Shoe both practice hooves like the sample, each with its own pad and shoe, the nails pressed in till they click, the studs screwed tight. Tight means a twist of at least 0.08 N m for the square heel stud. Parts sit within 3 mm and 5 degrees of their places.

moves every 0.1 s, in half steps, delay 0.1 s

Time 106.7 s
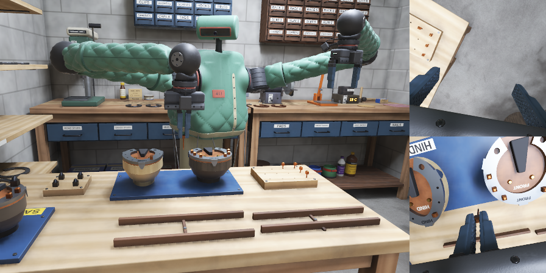C514 R479553454499600500599501516007e374499524 L624519513500600500590500543110e692482619

R399498483e458524535
R399498481e462522534
R410496482e470522527
R421500487e479518521
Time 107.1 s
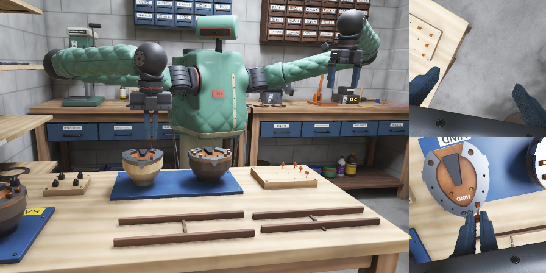C514 R458554450498600501599501516007e364505533 L624519513500600500590500543110e692482619

R443510491
R465518495
R485512500
R496502501
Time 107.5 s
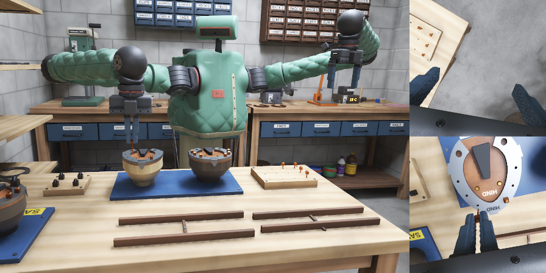C514 R449557448498600501599502516007e360508537 L624519513500600500590500543110e692483619

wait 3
R501496504
R504496505
R504496507
hold
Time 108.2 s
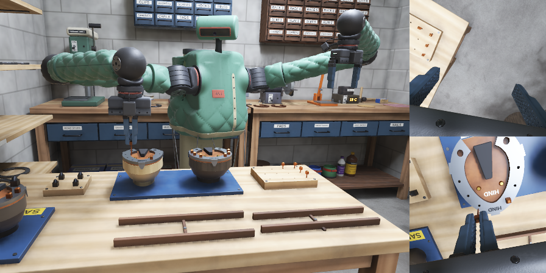C514 R449557448498600501599502516007e360508537 L624519513500600500590500543110e692482619

hold
hold
R502502501
R502510501
R501514502
